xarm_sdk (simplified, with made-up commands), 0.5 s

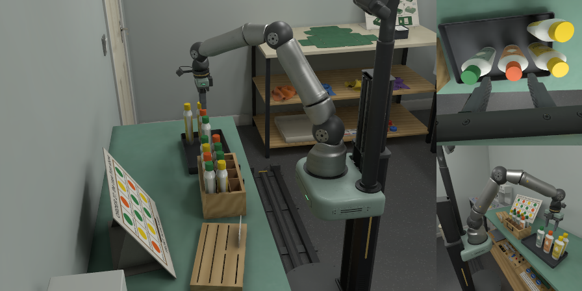R 467 -353 226, 0 0 -100, 5 -100 0, 54. Base. Camera 582 1543 1032, -8 -88 -47, -99 11 -4
arm.set_servo_cartesian([466.5, -352.6, 226.5, -180.0, 0.2, 2.9])
arm.set_gripper_position(414)
base.move(0.0, 0.0, 0.0)

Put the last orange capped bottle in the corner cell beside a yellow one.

arm.set_servo_cartesian([468.3, -360.8, 226.6, -180.1, 0.1, 3.4])
